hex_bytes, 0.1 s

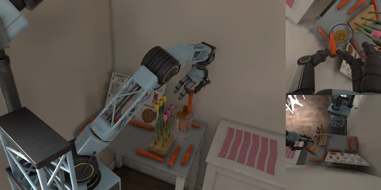R 309 743 1299, -11 98 17, -92 -4 -38, 17, tips 0 -22 175, 30 95 176, 0 18 178, -30 95 176. Base. Camera 1806, 1 51 86, 100 -2 0

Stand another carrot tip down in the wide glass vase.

82E7F58F9800800800FB5800800800800800800800800800800800800800800800
